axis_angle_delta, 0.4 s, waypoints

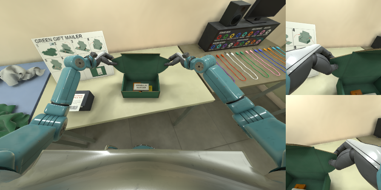R 621 -144 170, 18 75 -64, 98 -22 2, 0, tips 14 41 123, 18 53 124, 4 55 124. L 623 171 170, 17 -75 -64, -98 -20 -3, 0, tips 15 -42 122, 22 -53 124, 4 -56 124. Base. Head 0 57. Camera 132 0 566, 54 0 -84, 0 -100 0

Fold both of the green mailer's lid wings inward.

right position: -0.8 0.1 -0.1; rotation: 0.00 0.07 -1.00 5.0; thumb: 0.4 2.2 -1.0; index: 0.2 -1.6 -0.7; middle: 0.1 -0.9 -0.4
left position: -0.8 -0.1 -0.1; rotation: -0.10 0.00 1.00 5.1; thumb: 0.3 -2.1 -1.0; index: -0.2 1.5 -0.7; middle: 0.0 0.7 -0.3
